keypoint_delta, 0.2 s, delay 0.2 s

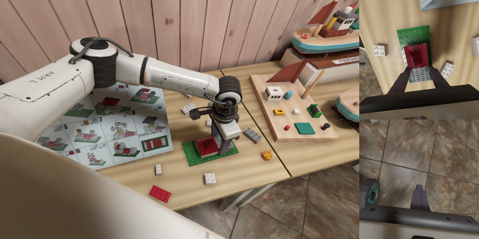R 385 972 -251, 32 94 6, 85 -26 -45, 0. L 143 538 314, 10 99 3, -28 0 96, 62. Base. Head 25 52. Camera 1305, 0 79 62, 100 0 0

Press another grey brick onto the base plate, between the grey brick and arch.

R500500500500500500500500500 L499503499495500509501500490 B500500500
